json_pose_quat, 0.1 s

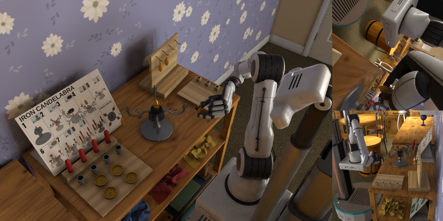R 410 -148 113, 62 73 -30, -79 58 -20, 5, tips 22 48 176, 23 84 179, 9 64 89, -14 61 80, -31 59 72. Base. Camera -103 727 1154, 44 -53 -72, -76 -65 1
{"arm": {"position": [0.410, -0.148, 0.113], "rotation": [0.561, -0.413, 0.691, 0.193], "gripper": 0.005, "thumb": [0.022, 0.048, 0.176], "index": [0.023, 0.084, 0.179], "middle": [0.009, 0.064, 0.089], "ring": [-0.014, 0.061, 0.080], "little": [-0.031, 0.059, 0.072]}, "base": [0.000, 0.000, 0.000]}

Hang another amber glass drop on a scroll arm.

{"arm": {"position": [0.420, -0.136, 0.095], "rotation": [0.546, -0.428, 0.686, 0.220], "gripper": 0.000, "thumb": [0.022, 0.056, 0.174], "index": [0.023, 0.075, 0.176], "ring": [-0.014, 0.061, 0.079], "little": [-0.030, 0.059, 0.072]}}
